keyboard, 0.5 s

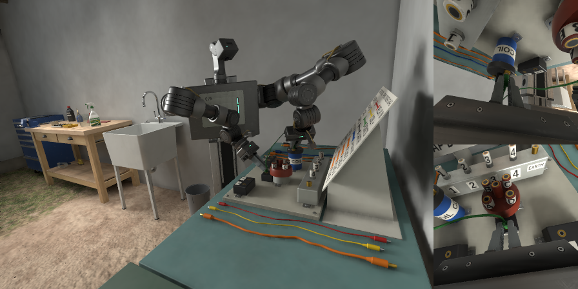R 169 367 920, 61 70 -37, -52 0 -85, 10. L 317 296 977, 2 70 71, -100 1 2, 10. Base. Camera 1237, -2 26 97, 100 9 0

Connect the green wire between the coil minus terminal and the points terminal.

R> a1 f6 x10 L> f6 x10
